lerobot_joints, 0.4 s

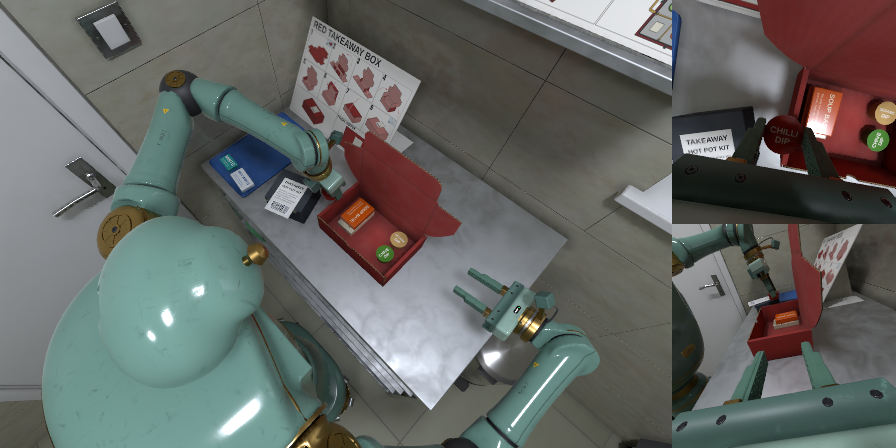R joints 40 37 -10 81 153 -113 143, 510 -229 982, -2 98 -22, 100 2 1, 45. L joints 114 43 -106 120 109 -91 104, 475 171 970, 25 1 -97, 0 -100 -1, 47. Torso joints 289. Base. Camera 181 -191 1670, 29 35 -89, 72 -70 -4
{"right_j1.pos": 39.6, "right_j2.pos": 36.9, "right_j3.pos": -9.7, "right_j4.pos": 81.0, "right_j5.pos": 153.4, "right_j6.pos": -112.9, "right_j7.pos": 143.5, "right_grip.pos": 41, "left_j1.pos": 113.9, "left_j2.pos": 43.2, "left_j3.pos": -106.2, "left_j4.pos": 119.7, "left_j5.pos": 108.8, "left_j6.pos": -91.2, "left_j7.pos": 104.2, "left_grip.pos": 42, "t1.pos": 289.0, "forward.pos": 0.0, "left.pos": 0.0, "turn_left.pos": 0.0}

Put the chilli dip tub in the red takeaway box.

{"right_j1.pos": 39.5, "right_j2.pos": 36.9, "right_j3.pos": -9.6, "right_j4.pos": 81.0, "right_j5.pos": 153.4, "right_j6.pos": -112.9, "right_j7.pos": 143.4, "right_grip.pos": 41, "left_j1.pos": 113.5, "left_j2.pos": 23.1, "left_j3.pos": -105.5, "left_j4.pos": 110.7, "left_j5.pos": 110.7, "left_j6.pos": -90.6, "left_j7.pos": 114.9, "left_grip.pos": 37, "t1.pos": 289.0, "forward.pos": 0.1, "left.pos": 0.2, "turn_left.pos": 0.0}
